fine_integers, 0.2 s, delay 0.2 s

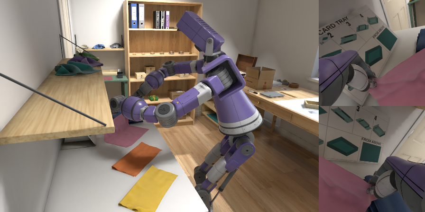R 604 -93 903, 17 11 -98, 96 -25 13, 0, tips 14 42 124, 21 50 125, 4 49 125, -13 47 122. L 669 114 902, 8 -18 -98, -93 34 -14, 0, tips 14 -43 124, 22 -51 126, 5 -49 124, -13 -47 121. Base. Camera 235 1293 1460, 10 -94 -33, -99 -11 2
60409,-9341,90284,24541,19112,3106,0,1446,4153,12384,2123,4958,12543,353,4905,12455,-1272,4670,12185,66878,11372,90212,17593,-25332,3052,0,1450,-4333,12392,2167,-5099,12578,478,-4922,12449,-1262,-4662,12143,0,0,0

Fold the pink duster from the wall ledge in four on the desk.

56513,-8208,90567,23863,18713,3796,0,1979,7397,10656,1857,2749,11442,466,4118,12032,-1272,4717,12186,63048,12606,90512,17763,-25691,4119,0,1958,-7613,10625,1899,-2963,11518,500,-3948,11946,-1261,-4655,12143,-8,3,-1
